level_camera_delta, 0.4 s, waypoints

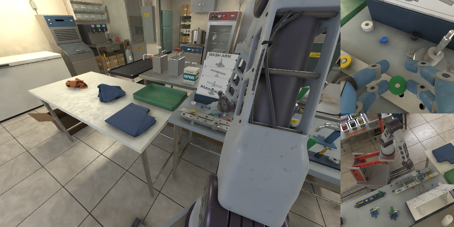R 268 448 627, 1 69 72, 100 -1 -1, 21, tips 18 -19 147, 18 19 147, -18 21 147, -18 -21 147. Base. Head -31 37. Camera 1389, 0 60 80, 100 0 0

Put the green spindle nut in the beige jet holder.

R486520500499498500500t500500500i500500500m500496499r500504499 B500500500
